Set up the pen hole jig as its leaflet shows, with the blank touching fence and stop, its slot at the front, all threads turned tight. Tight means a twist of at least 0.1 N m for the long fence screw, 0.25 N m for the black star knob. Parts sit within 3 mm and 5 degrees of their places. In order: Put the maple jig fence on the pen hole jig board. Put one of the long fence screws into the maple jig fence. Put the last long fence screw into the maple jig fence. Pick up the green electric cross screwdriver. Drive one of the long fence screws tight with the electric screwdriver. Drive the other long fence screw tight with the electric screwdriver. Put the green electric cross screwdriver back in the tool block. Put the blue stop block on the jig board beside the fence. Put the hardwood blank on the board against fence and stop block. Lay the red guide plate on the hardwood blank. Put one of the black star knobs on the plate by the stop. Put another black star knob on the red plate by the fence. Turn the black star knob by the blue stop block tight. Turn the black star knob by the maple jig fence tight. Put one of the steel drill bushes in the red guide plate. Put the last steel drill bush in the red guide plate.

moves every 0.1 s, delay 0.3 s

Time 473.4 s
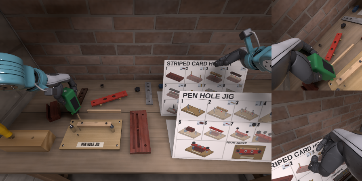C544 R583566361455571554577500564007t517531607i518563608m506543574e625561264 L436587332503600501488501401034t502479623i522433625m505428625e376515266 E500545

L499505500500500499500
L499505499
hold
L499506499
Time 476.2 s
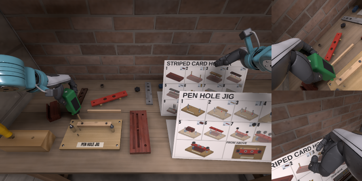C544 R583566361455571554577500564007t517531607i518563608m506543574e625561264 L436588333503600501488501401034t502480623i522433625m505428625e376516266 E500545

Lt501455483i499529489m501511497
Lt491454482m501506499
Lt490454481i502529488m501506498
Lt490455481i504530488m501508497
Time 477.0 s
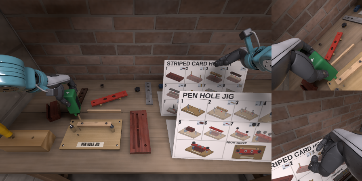C544 R583566361455571554577500564007t517531607i518563608m506543574e626561264 L436588332504600501491501400035t519482624i520430625m504433624e376516267 E500545

Li492524491m501508498
hold
hold
Lt496456483i495526490m500510497
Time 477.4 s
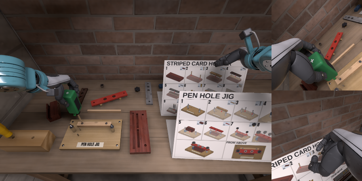C544 R583566361455571554577500564007t517531607i518563608m506543574e625561264 L436589332504600501491501400035t513483624i531433625m505433624e376516267 E500545

hold
Li497528489m501511496
L498504501500498500500
L498502501500493500500
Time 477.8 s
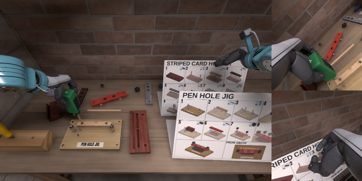C544 R583566361455571554577500564007t517531607i518563608m506543574e625561264 L436588332504600501491501400036t508481623i522431625m505431625e376516267 E500545

L498500501500490501500
L498498501500488501500t501458484i501529488
L498496501500488500500
L499495501500489500500t504459485i499527489m499513495
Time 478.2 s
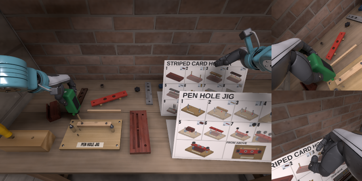C544 R583566361455571554577500564007t517531607i518563608m506543574e625561264 L436588333504600501499501400035t503480623i519431625m506430626e377515267 E500545

L500494501500490501500i495524491
L500494501500491501500
L500493501500491501500t509460487m499515495
L500493501500491501500t512461487i497524490
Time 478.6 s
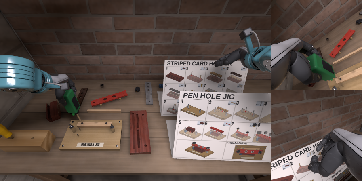C544 R583566361455571554577500564007t517531607i518563608m506543574e626561264 L436588333504600502518501402033t499479622i525434625m507429626e380513270 E500545

L500493500500491501500
L499498499499492500500t520464490
L499500500499495500500t522464490i500523490m498516494
Lt524463490
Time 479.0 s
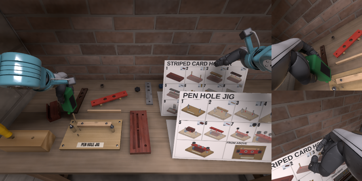C544 R583566361455571554577500564007t517531607i518563608m506543574e625561264 L436586334503600503533502406029t489476619i520436624m507428626e384510274 E500545

hold
L500499500500500501500t523462488i497522490
L500499500
Lt522460487
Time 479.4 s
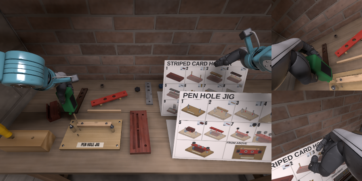C544 R583566361455571554577500564007t517531607i518563608m506543574e626561264 L435586334503600502538501407030t493477620i524436624m507428626e385510275 E500545

L500496499
L500490500t521459486
L495481501
L486470502500500499500
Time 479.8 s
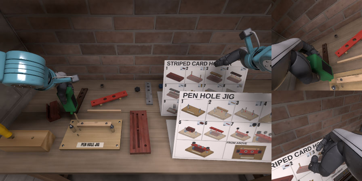C544 R583566361455571554577500564007t517531607i518563608m506543574e626561264 L435586334502600502538501407032t498479622i524435625m507429626e385510275 E500545

L473469497501499499500e477506468
L461479489502499499500t517457484
L455491481502499499500
L456498476501500498500
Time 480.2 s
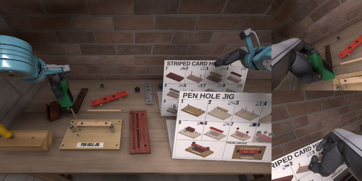C544 R583566361454571554577500564007t517531607i518563608m506543574e625561264 L429576334503600503538502408034t503480623i525433625m507429625e379509267 E500545

L458501473501500499500
L459504472502499499500
L461506472e494580456
L462506472501499499500e505574459
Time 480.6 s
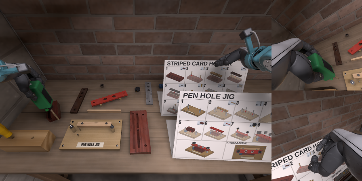C544 R583566361454571554577500564007t517531607i518563608m506543574e626561264 L413574326506600505539503408034t505480623i525433625m506429625e369521251 E500545

L467505476
L476504481
L486501489
L494500496500500500500
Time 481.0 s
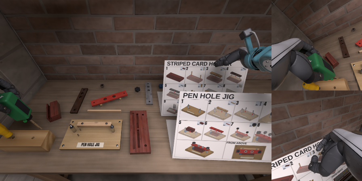C544 R583566361455571554577500564007t517531607i518563608m506543574e626561264 L397576314508599508540505408034t505480623i525432625m506429625e366553232 E500545

L498500499
hold
hold
L500499499
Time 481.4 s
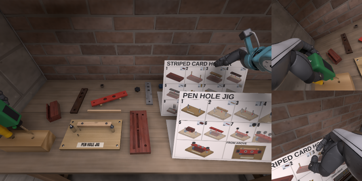C544 R583567361455571554577500564007t517531607i518563608m506543574e626561264 L392577310508599508539505408034t505480623i525432625m506429625e369564225 E500545

L499499498i496527489m499514495
L497500496
L496501495
L497504495
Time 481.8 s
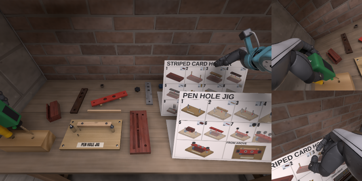C544 R583567361455571554577500564007t517531607i518563608m506543574e626561264 L392578310508599508540505408034t505480623i525432625m506429625e369564225 E500545

L498505497
L499506499
L500506500
L500505500
